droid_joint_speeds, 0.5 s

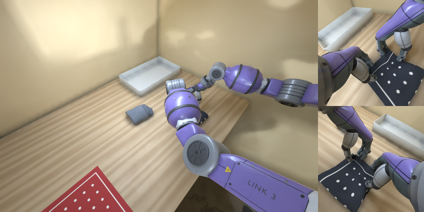R joints 79 16 -48 59 53 -69 13, 616 -61 32, -31 15 -94, 91 33 -25, 30, tips 15 25 124, 21 69 126, 4 69 125, -13 70 122. L joints 82 9 -50 49 52 -66 13, 631 22 32, -30 -14 -94, -91 33 24, 30, tips 15 -24 125, 21 -69 125, 4 -69 125, -13 -70 121. Torso joints 441. Base. Camera 280 409 596, 56 -41 -72, -57 -82 2

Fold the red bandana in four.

[-0.07, 0.15, 0.03, 0.42, -0.18, 0.11, 0.17, 0.67, 0.000, 0.000, 0.000, 0.000, 0.000, 0.000, 0.000, 0.000, 0.000, 0.000, 0.000, 0.000, -0.08, 0.17, 0.01, 0.48, -0.19, 0.09, 0.21, 0.67, 0.000, 0.000, 0.000, 0.000, 0.000, 0.000, 0.000, 0.000, 0.000, 0.000, 0.000, 0.000, 0.000, 0.000, 0.000, 0.000]
